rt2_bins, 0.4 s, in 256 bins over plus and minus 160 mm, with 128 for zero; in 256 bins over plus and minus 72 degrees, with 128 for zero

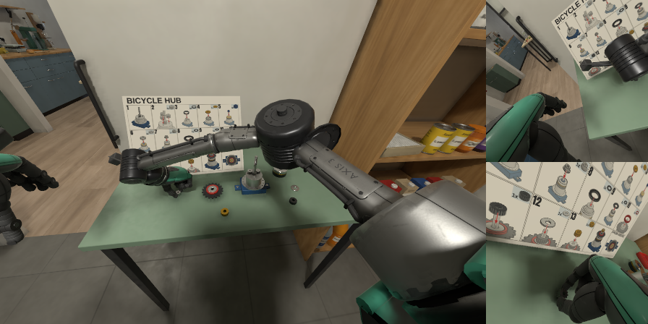R 573 -11 15, 0 0 -100, 67 -74 0, 3, tips 15 34 124, 16 60 126, 6 43 71, -10 40 62, -21 39 57. L 450 212 195, 0 0 -100, -100 0 0, 96, tips 15 12 123, 21 -106 124, 4 -106 125, -13 -107 122, -28 -104 102. Base. Camera 142 -37 449, 71 -36 -61, -41 -91 6

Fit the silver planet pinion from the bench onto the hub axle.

0 124 115 163 128 128 109 255 128 128 128 128 128 128 128 128 125 128 129 125 128 129 125 128 128 128 128 128 128 0 128 128 128 128 128 128 128 128 128 128 128 128 128 128 128 128 128 128
